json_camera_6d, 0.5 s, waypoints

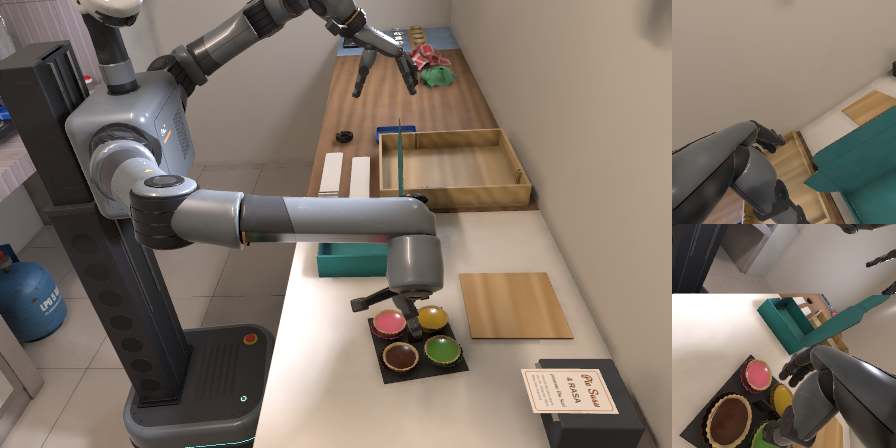R 129 154 853, 27 78 57, -12 -56 82, 60, tips 17 8 124, 27 84 125, 6 85 124, -13 40 67. L 103 -288 1053, 8 82 57, -100 9 1, 96, tips 17 13 122, 29 -106 123, 6 -107 125, -18 -107 121. Base. Camera 712, -8 -82 -57
{"right": {"position": [0.129, 0.154, 0.853], "rotation": [-0.955, 0.290, 0.056, -0.123, -0.560, 0.819], "gripper": 0.060, "thumb": [0.017, 0.008, 0.124], "index": [0.027, 0.084, 0.125], "middle": [0.006, 0.085, 0.124], "ring": [-0.013, 0.040, 0.067]}, "left": {"position": [0.103, -0.288, 1.053], "rotation": [0.039, 0.571, -0.820, -0.996, 0.085, 0.013], "gripper": 0.096, "thumb": [0.017, 0.013, 0.122], "index": [0.029, -0.106, 0.123], "middle": [0.006, -0.107, 0.125], "ring": [-0.018, -0.107, 0.121]}, "base": [0.000, 0.000, 0.000]}

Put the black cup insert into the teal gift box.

{"right": {"position": [0.139, 0.148, 0.861], "rotation": [-0.955, 0.291, 0.056, -0.122, -0.560, 0.820], "gripper": 0.060, "thumb": [0.017, 0.009, 0.124], "index": [0.027, 0.085, 0.125], "middle": [0.006, 0.085, 0.124], "ring": [-0.013, 0.040, 0.066]}, "left": {"position": [0.103, -0.292, 1.059], "rotation": [0.037, 0.571, -0.820, -0.996, 0.084, 0.013], "gripper": 0.096, "thumb": [0.017, 0.013, 0.122], "index": [0.029, -0.106, 0.123], "middle": [0.006, -0.107, 0.125], "ring": [-0.018, -0.107, 0.121]}, "base": [-0.002, 0.000, -0.004]}
